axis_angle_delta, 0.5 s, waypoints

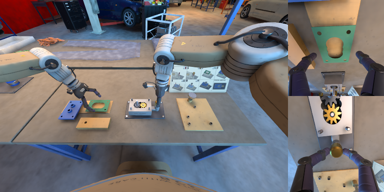R 449 -78 79, 0 0 -100, 99 -15 0, 28, tips 0 -22 146, 0 23 146. L 473 299 45, 0 -35 -94, 100 0 0, 98, tips 0 58 146, 0 -57 147. Base. Head 0 48. Camera 108 2 517, 66 0 -75, 0 -100 0

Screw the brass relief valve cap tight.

right position: 0.1 0.0 -0.1; rotation: -0.04 0.05 1.00 2.0; gripper: 3.7; thumb: 0.0 -0.5 0.0; index: 0.0 0.4 0.0
left position: 0.0 0.0 0.0; gripper: 9.9; thumb: 0.0 0.0 0.0; index: 0.0 0.0 0.0
